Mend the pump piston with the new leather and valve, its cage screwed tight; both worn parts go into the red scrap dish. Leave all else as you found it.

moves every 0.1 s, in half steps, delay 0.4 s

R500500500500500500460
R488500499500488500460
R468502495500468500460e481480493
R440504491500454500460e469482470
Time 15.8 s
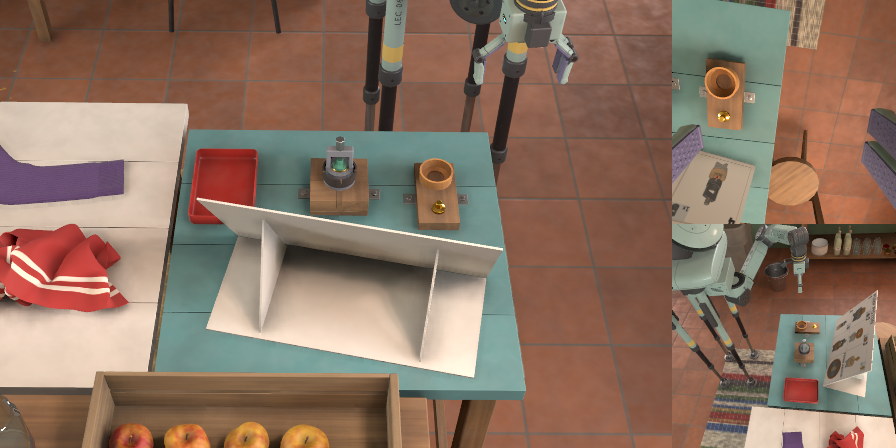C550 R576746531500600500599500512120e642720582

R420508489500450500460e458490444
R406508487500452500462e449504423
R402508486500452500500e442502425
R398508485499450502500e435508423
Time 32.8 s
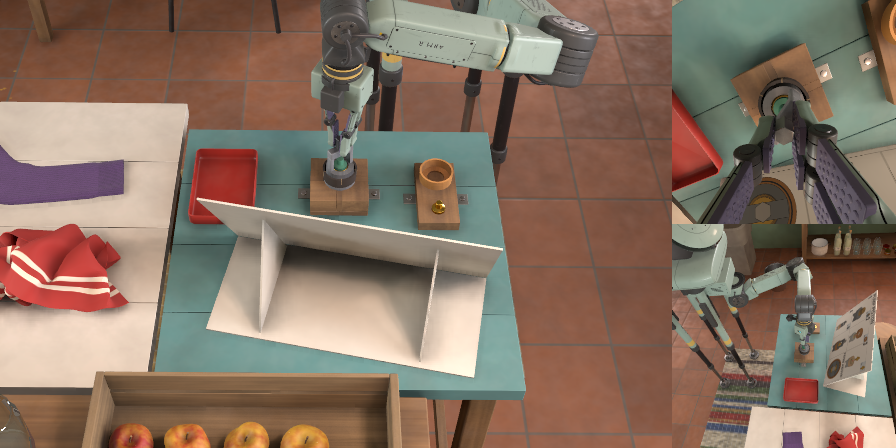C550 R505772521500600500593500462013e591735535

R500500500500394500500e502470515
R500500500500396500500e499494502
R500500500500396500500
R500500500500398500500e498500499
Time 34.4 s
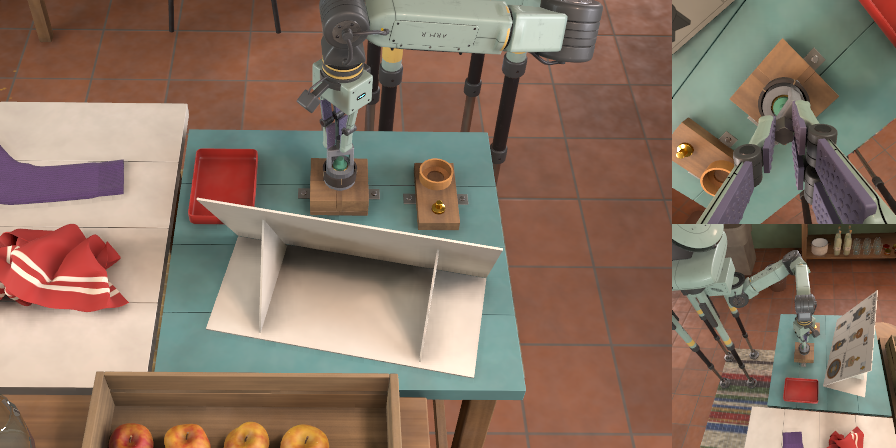C550 R505771521500600500413500550013e592727539

R499500502500396500500e498502499
R499500502500402500500e500500500
R500500500500438500500
hold
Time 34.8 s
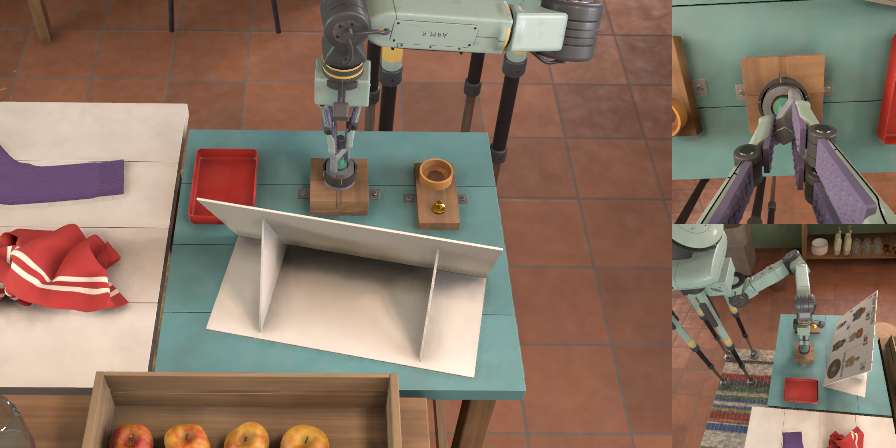C550 R505771521500600500403500477013e593727539

R500500500500496500500
hold
hold
R499500502500500500510
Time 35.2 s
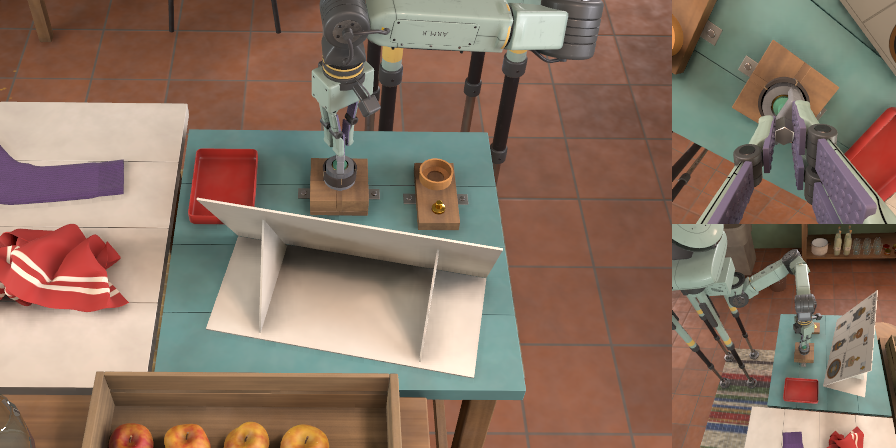C550 R505771521500600500418500443013e593726539

R499500502500500500509
R500500500
hold
R500500500500508500500
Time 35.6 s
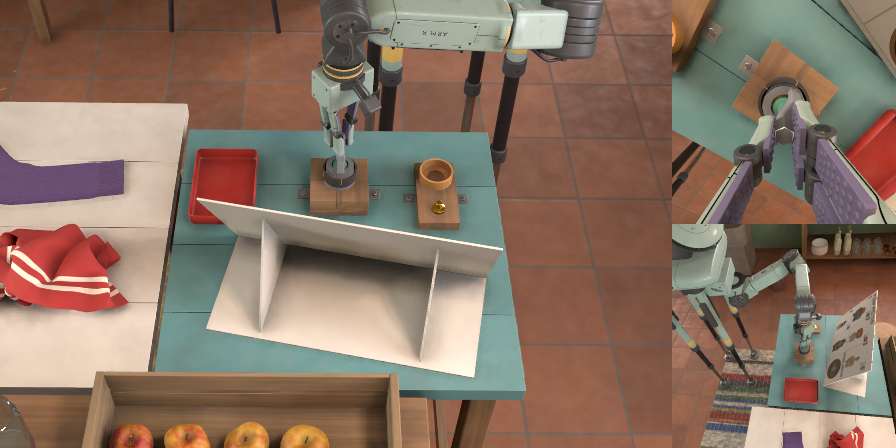C550 R505771521500600500418500443015e593726539

R500500500500542500500
R500500500500580500500
R500500500500600500500
R500500500500606500500
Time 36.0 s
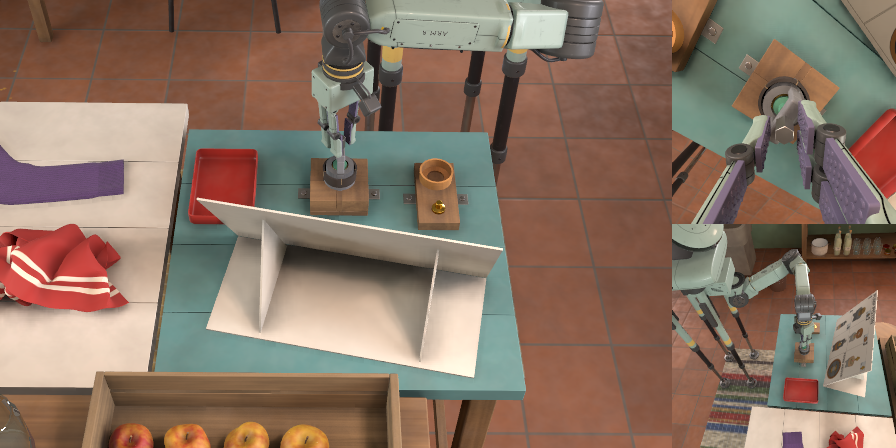C550 R505771521500600500415500447022e593726539

R500500500500606500500
R498500499500604500500
R500502500498604499500e497508497
R500500500498604499500
